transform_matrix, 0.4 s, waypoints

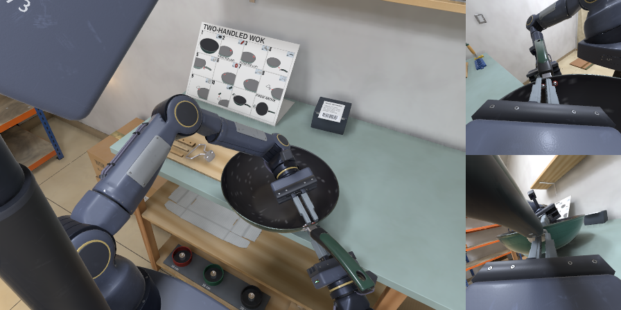R 442 -138 65, 59 76 28, 80 -57 -16, 7. L 457 -117 90, -61 -76 -22, -70 65 -30, 8. Base. Camera -65 -205 746, 64 38 -67, 52 -86 0
right matrix: -0.040 0.805 0.592 0.442 -0.314 -0.573 0.757 -0.138 0.949 -0.155 0.276 0.065; gripper: 0.007
left matrix: -0.374 -0.698 -0.611 0.457 0.029 0.649 -0.760 -0.117 0.927 -0.302 -0.222 0.090; gripper: 0.008
base: 0.000 0.000 0.000

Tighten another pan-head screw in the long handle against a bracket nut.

right matrix: -0.042 0.809 0.587 0.441 -0.315 -0.568 0.760 -0.137 0.948 -0.153 0.279 0.067; gripper: 0.005
left matrix: 0.066 -0.834 -0.548 0.462 -0.305 0.506 -0.807 -0.119 0.950 0.220 -0.221 0.090; gripper: 0.013
